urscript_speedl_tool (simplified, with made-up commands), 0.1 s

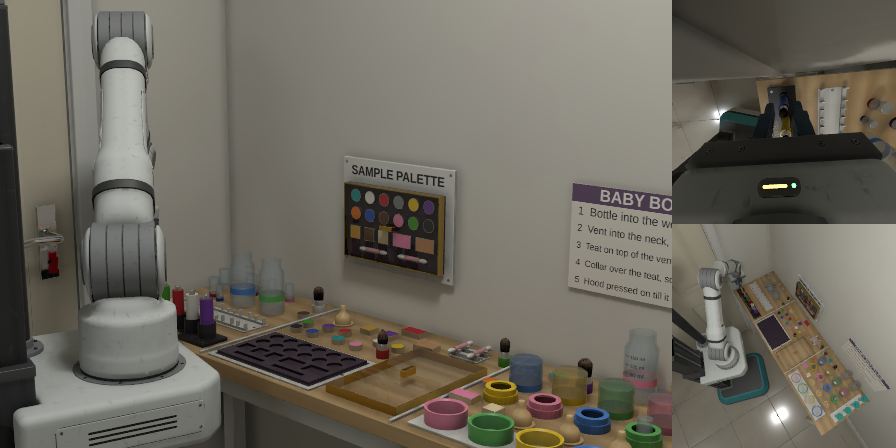R -430 502 1986, -15 98 15, 69 0 72, 27. Base. Camera 613, 0 21 98, 100 0 0

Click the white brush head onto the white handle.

speedl(in_tool([0.009, 0.029, -0.196, -0.05, 0.00, 0.21]), a=5)
rq_move(193)
set_base([0.000, 0.000, 0.00])
